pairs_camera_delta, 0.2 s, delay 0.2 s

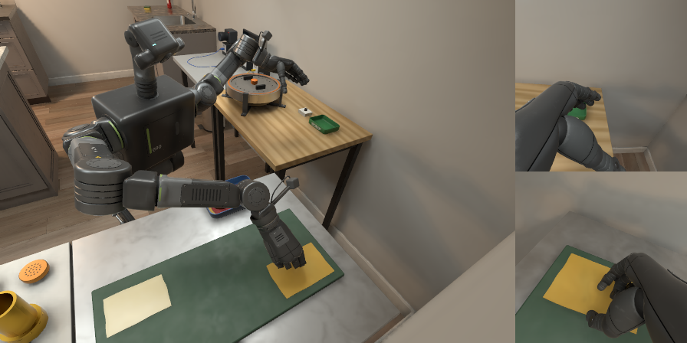R 98 224 677, 25 58 77, 49 61 -62, 20, tips 15 23 124, 15 71 126, 6 44 74, -10 40 66, -21 39 60. L 142 -324 947, 51 86 8, -74 48 -46, 96, tips 15 12 123, 21 -106 124, 4 -106 125, -13 -107 122, -28 -104 102. Base. Camera 643, 6 -76 -65

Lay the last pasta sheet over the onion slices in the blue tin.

R: position x=+0 y=+2 z=+8 rotation rx=+0.4 ry=-0.2 rz=-0.5 grip=+1 thumb thumb_x=+0 thumb_y=+0 thumb_z=+0 index index_x=+0 index_y=+0 index_z=+0 middle middle_x=+0 middle_y=+0 middle_z=+0 ring ring_x=-1 ring_y=+0 ring_z=+0 little little_x=+0 little_y=+0 little_z=+0 | L: position x=+0 y=+0 z=+0 rotation rx=+0.0 ry=+0.0 rz=+0.0 | base forward=+0 left=+0 turn_left=+0.0
